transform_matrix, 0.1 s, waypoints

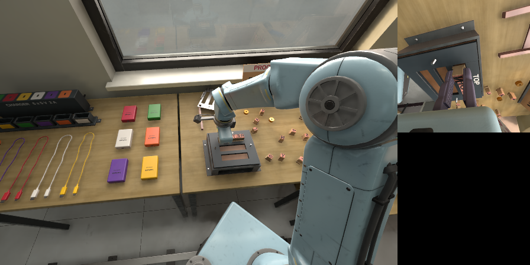R 334 385 92, 0 -1 -100, 72 69 0, 18. Base. Camera -4 229 628, 45 35 -82, 62 -78 0
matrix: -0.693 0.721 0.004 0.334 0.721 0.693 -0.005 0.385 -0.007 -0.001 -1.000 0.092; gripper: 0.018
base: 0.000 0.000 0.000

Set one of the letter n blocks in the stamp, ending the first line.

matrix: -0.688 0.726 0.010 0.333 0.726 0.688 0.001 0.385 -0.006 0.008 -1.000 0.089; gripper: 0.012
